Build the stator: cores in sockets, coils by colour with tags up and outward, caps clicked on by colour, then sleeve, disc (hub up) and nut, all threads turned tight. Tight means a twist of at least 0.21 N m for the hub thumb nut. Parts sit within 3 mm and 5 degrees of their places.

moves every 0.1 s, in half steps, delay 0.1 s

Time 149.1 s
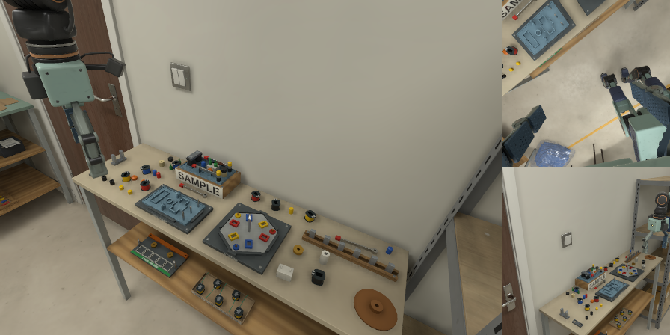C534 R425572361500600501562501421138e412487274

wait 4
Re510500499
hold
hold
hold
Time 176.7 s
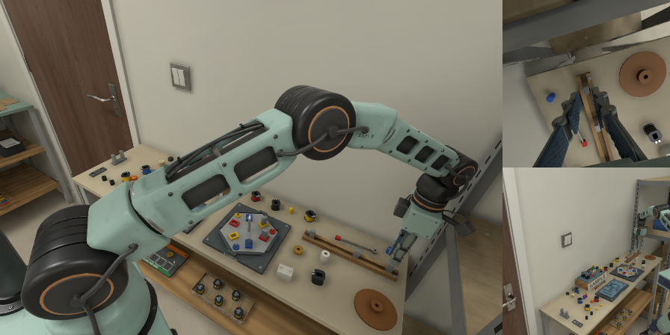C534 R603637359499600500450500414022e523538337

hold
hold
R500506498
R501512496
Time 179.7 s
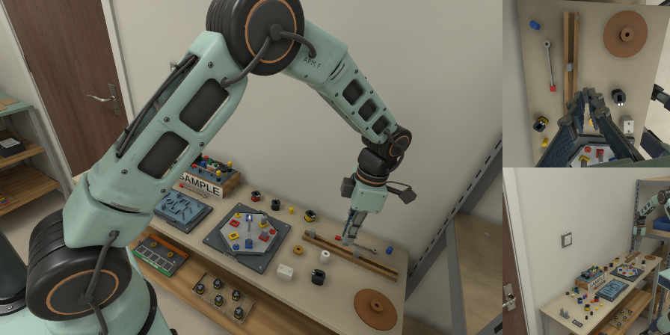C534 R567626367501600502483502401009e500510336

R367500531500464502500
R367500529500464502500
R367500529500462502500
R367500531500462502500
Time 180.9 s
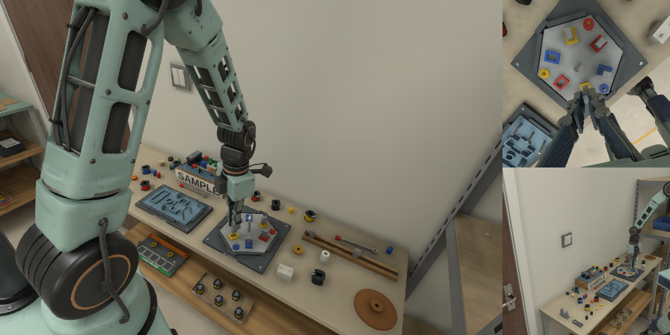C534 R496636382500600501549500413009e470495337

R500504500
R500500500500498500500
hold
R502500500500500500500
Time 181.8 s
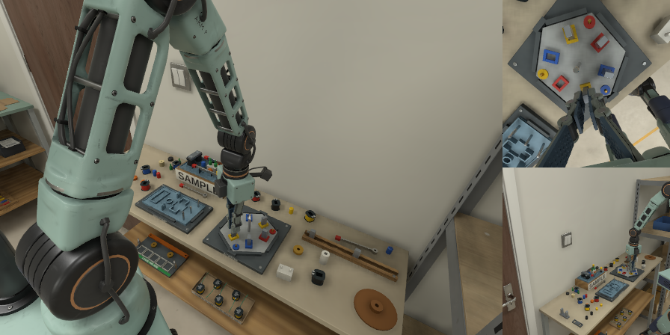C534 R496638382500600501550501413009e472496339

R500508500
R500508500
R500508500
R500508500
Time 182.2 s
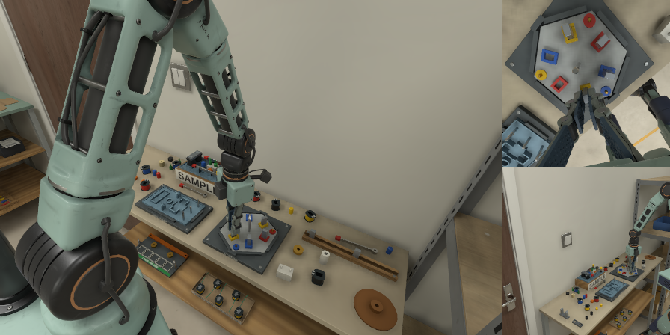C534 R496640382500600501550501413009e472497340

hold
R500502500500500500510
R500502500500500500509
hold
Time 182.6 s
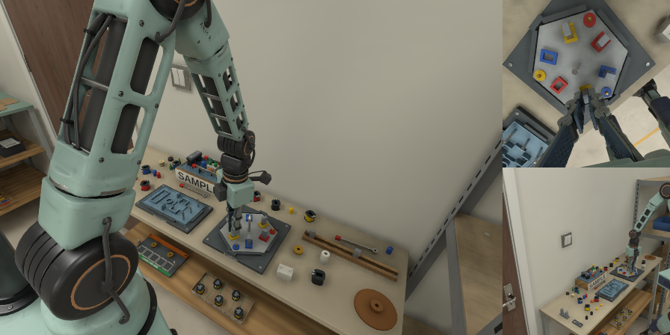C534 R496641382500600501550501413010e473497341

hold
hold
hold
R500482500
R500460500
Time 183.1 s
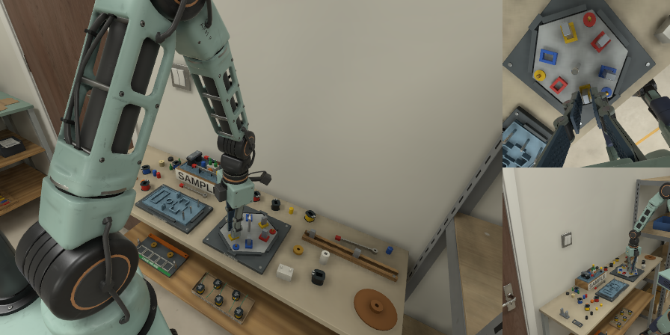C534 R496641382500600501550501413018e473497341

R502434500500502500500
R506420499
R529432496498510500500
R558458491498520500504
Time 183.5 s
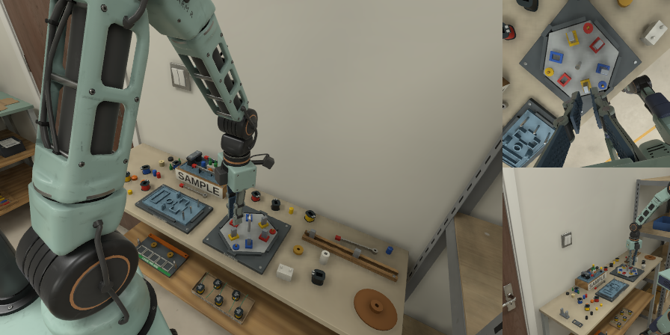C534 R497626382500600501548501413018e467492332

R592482488500532502500
R619494485500540502500
R632502481500544500500
R638502480500548498500
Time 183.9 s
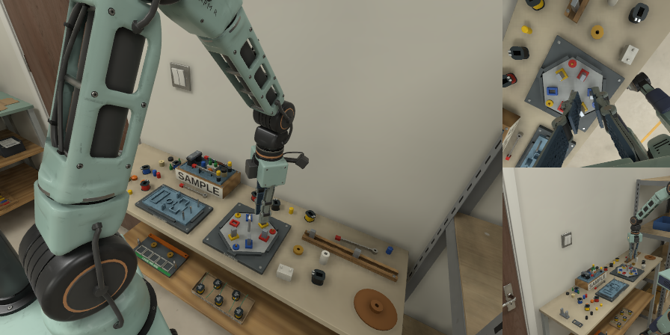C534 R518622379499600501525501403022e472493331

R640500480500548498500e568534517
R638500482500546498500
R638502482500546498500
R638504482500548498500
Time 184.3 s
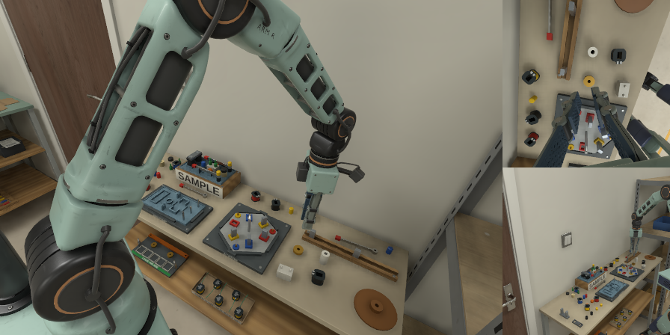C534 R548623375499600501489501401022e487501335

R634518481500546498500
R627534483500544498500
R603554485498534498500
R572564491500524498500
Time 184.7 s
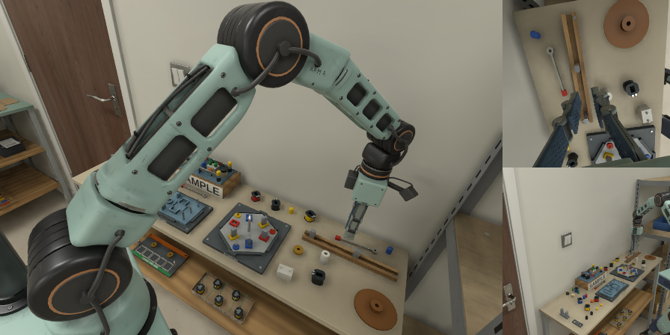C534 R577628371499600501457500410022e504515340

R537554495501514496500
R512536500
R500516502
hold
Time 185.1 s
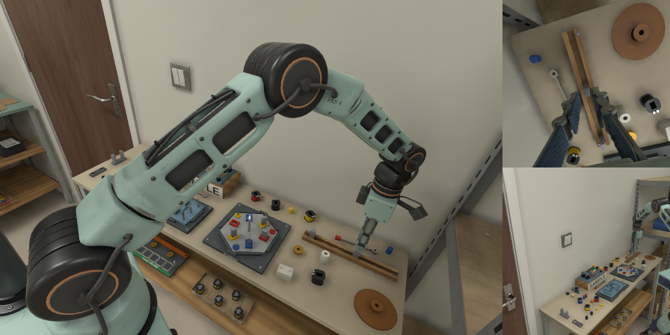C534 R584638370500600500449500414022e512525343

R500500502
hold
hold
R498506500
R498512498
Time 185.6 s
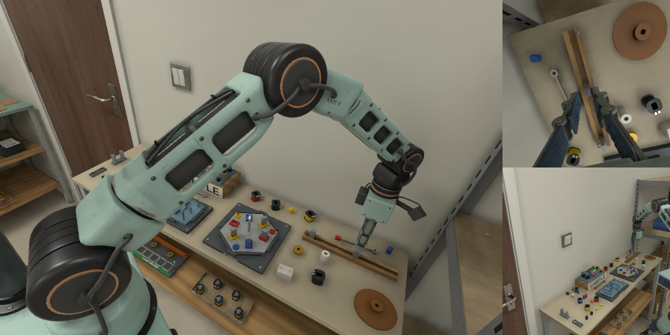C534 R584638370501600501449501414022e512525343

R500520498
R500526498
R500524500
R500516500
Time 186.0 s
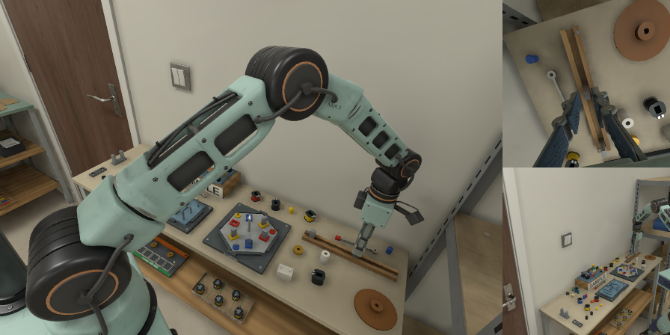C534 R584642370501600501449501414022e513527343

R500506500
hold
hold
R500500500500500500478
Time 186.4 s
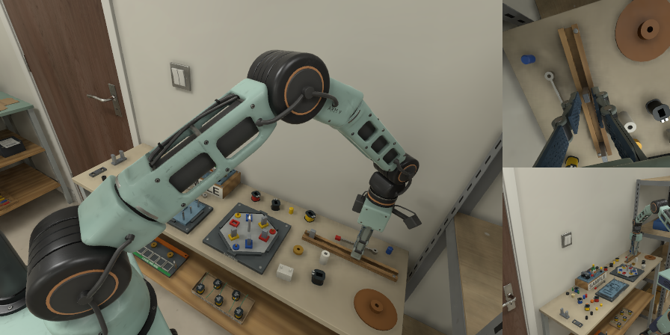C534 R584644370501600501449501414022e513528344

hold
hold
hold
hold
